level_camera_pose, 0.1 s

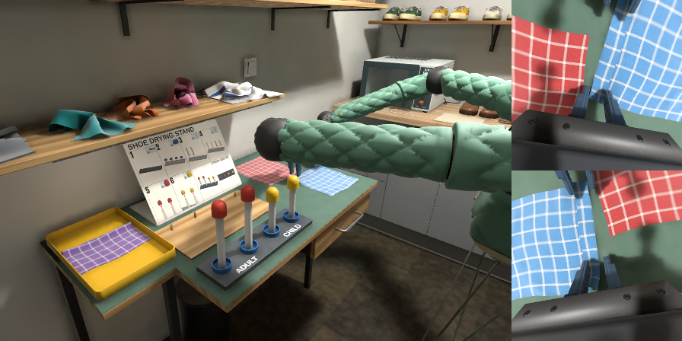R 272 615 1421, -28 91 -32, -75 0 67, 26. L 173 613 1314, 14 98 16, 75 0 -66, 27. Base. Camera 645, 0 42 91, 100 0 0
R568654605472591468425500567026 L543653578514598516575500434027 B500500500

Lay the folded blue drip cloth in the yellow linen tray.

R568651607473591470425500567032 L543650579514598516575500434032
